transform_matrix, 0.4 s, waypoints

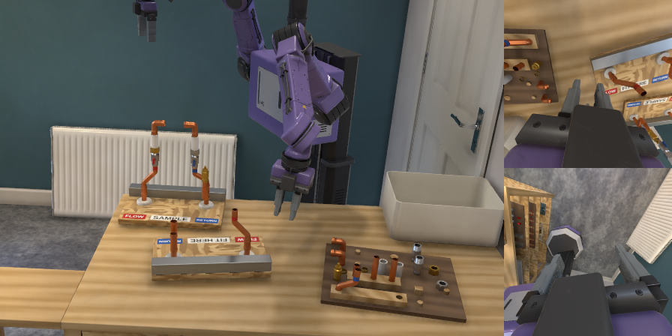R 421 -409 423, 0 0 -100, 0 -100 0, 94. L 404 575 191, 8 -7 -99, 69 -72 10, 28. Base. Camera 1100 1671 878, -44 -80 -41, -89 46 4
right matrix: 1.000 0.000 0.000 0.421 0.000 -1.000 0.001 -0.409 0.000 -0.001 -1.000 0.423; gripper: 0.094
left matrix: 0.719 0.690 0.084 0.404 0.695 -0.716 -0.065 0.575 0.015 0.105 -0.994 0.191; gripper: 0.028
base: 0.000 0.000 0.000

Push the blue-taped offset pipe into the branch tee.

right matrix: 1.000 0.000 0.000 0.420 0.000 -1.000 0.001 -0.410 0.000 -0.001 -1.000 0.422
left matrix: -0.119 0.982 0.146 0.361 0.984 0.136 -0.112 0.643 -0.130 0.131 -0.983 0.161
base: 0.000 0.000 -0.001
